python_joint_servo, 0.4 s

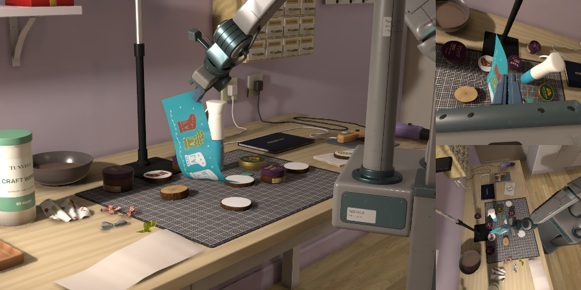R joints -75 34 7 104 88 -25 82, 243 624 248, 47 56 -69, 88 -29 37, 2. Torso joints 550. Camera -1199 56 516, 91 33 -25, 34 -94 1
arm.servo_j([-1.317, 0.593, 0.128, 1.814, 1.534, -0.442, 1.429])
arm.gripper.move(0.002)
torso.move(0.550)

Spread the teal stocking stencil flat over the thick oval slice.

arm.servo_j([-1.438, 0.703, 0.121, 1.822, 1.389, -0.528, 1.682])
arm.gripper.move(0.004)
